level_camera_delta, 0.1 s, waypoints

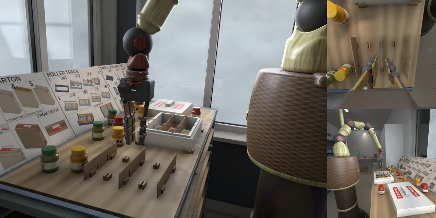R -68 271 674, 1 100 1, 96 0 -29, 22. Base. Camera 395, 1 26 97, 100 -6 0

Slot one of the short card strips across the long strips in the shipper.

R495517486499500500500 B500500500
